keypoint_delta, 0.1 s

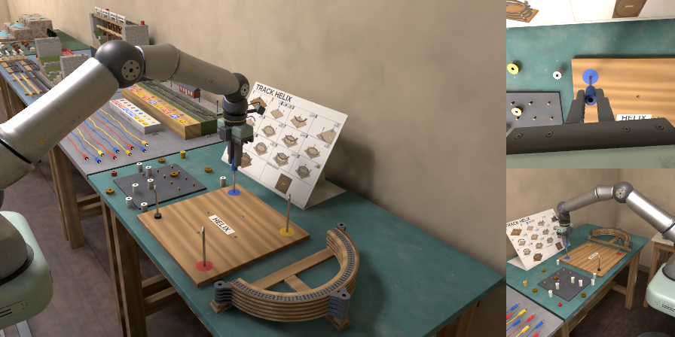R -39 569 1188, 0 100 0, 65 0 -76, 17. Base. Camera 691, 1 45 89, 100 -3 0

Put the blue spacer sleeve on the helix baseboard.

R500536500511500487489500513 B500500500
